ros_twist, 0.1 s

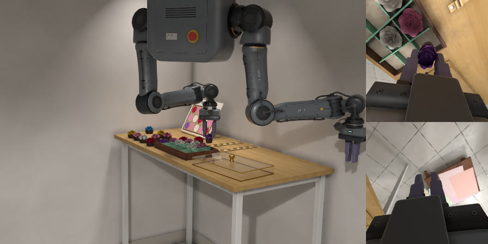R 201 -590 887, 0 0 -100, -28 -96 0, 16. L 329 90 883, 0 0 -100, 30 -95 0, 33. Base. Camera -1572 -919 1299, 84 51 -16, 52 -85 1

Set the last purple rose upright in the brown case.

right_twist: {linear: {x: 0.000, y: 0.000, z: 0.000}, angular: {x: 0.00, y: 0.00, z: 0.00}}
right_gripper: {position: 0.016}
left_twist: {linear: {x: -0.002, y: -0.001, z: -0.010}, angular: {x: 0.00, y: 0.00, z: 0.00}}
left_gripper: {position: 0.031}
cmd_vel: {linear: {x: 0.000, y: 0.000}, angular: {z: 0.00}}
